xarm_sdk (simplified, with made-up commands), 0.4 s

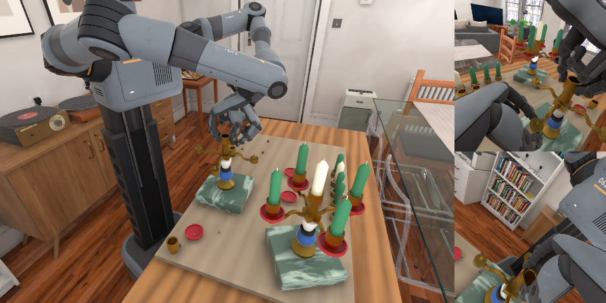R 448 15 231, 0 -1 -100, -90 -43 0, 22, tips 16 27 123, 25 66 125, 6 64 124, -14 43 56. L 419 104 167, -11 -67 -73, -99 5 11, 10, tips 17 -26 123, 25 -60 125, 6 -45 64, -14 -43 56. Base. Camera 869 -441 567, -57 63 -53, 75 67 -1
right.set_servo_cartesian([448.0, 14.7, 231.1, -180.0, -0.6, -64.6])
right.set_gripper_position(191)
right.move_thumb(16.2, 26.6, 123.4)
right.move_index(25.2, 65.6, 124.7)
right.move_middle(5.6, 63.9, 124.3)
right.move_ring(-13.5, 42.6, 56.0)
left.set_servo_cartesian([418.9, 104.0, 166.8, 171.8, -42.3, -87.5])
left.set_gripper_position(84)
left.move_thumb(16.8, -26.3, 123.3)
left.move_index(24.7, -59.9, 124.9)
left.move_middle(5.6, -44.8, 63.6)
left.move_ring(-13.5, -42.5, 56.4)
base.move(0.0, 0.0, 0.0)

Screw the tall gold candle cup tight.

right.set_servo_cartesian([445.2, 14.4, 231.4, -180.0, -0.3, -113.7])
right.set_gripper_position(60)
right.move_thumb(18.0, 34.4, 121.6)
right.move_index(25.2, 62.7, 123.6)
right.move_middle(5.6, 60.4, 123.3)
right.move_ring(-13.3, 41.9, 56.6)
left.set_servo_cartesian([418.2, 103.6, 167.3, 171.9, -42.3, -87.4])
left.set_gripper_position(0)
left.move_thumb(21.3, -44.4, 118.2)
left.move_index(23.7, -41.0, 117.0)
left.move_middle(5.6, -44.9, 63.7)
left.move_ring(-13.4, -42.4, 56.5)
base.move(-0.1, 0.0, 0.0)
